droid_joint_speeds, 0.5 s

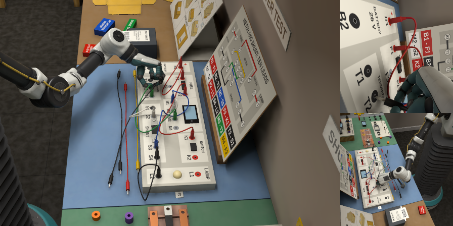R joints 21 24 66 -31 -81 34, 420 -577 59, -47 -41 -78, 62 -78 4, 0, tips 18 35 106, 19 56 108, 6 45 63, -10 44 56, -22 42 50. Torso joints 462. Base. Camera -770 -922 1131, 70 17 -69, 27 -96 3

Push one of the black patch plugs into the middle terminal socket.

[0.04, -0.04, -0.06, -0.07, 0.02, 0.01, 1.00, 0.000, 0.002, -0.002, 0.002, -0.002, -0.002, 0.000, 0.000, 0.000, 0.000, 0.000, 0.000, 0.000, 0.000, 0.000, 0.000, 0.000, 0.000, 0.000]
